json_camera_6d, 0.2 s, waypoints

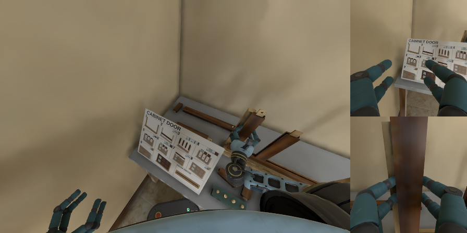R 340 75 567, 51 -66 55, 86 39 -33, 37, tips 19 -26 130, 19 27 131, -19 27 131, -19 -26 131. L -268 262 363, 30 -68 67, 95 21 -21, 60, tips 19 38 131, 19 -38 131, -19 -38 131, -19 38 131. Base. Camera 1467, 0 -64 -77
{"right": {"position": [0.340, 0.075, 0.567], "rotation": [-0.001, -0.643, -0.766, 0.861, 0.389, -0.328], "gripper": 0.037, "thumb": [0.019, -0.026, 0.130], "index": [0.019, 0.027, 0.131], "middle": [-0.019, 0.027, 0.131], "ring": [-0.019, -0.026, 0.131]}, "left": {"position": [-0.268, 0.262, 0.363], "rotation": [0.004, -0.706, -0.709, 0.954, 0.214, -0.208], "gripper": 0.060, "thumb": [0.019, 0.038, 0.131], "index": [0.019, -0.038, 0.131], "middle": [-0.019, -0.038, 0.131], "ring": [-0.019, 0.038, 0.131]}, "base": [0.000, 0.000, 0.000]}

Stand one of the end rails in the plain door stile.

{"right": {"position": [0.340, 0.076, 0.572], "rotation": [0.007, -0.648, -0.762, 0.856, 0.397, -0.330], "gripper": 0.022, "thumb": [0.019, 0.001, 0.120], "index": [0.019, -0.013, 0.110], "middle": [-0.019, -0.014, 0.109], "ring": [-0.019, 0.014, 0.110]}, "left": {"position": [-0.268, 0.262, 0.363], "rotation": [0.004, -0.706, -0.709, 0.955, 0.214, -0.208], "gripper": 0.060, "thumb": [0.019, 0.038, 0.131], "index": [0.019, -0.038, 0.131], "middle": [-0.019, -0.039, 0.131], "ring": [-0.019, 0.039, 0.131]}, "base": [0.000, 0.000, 0.000]}
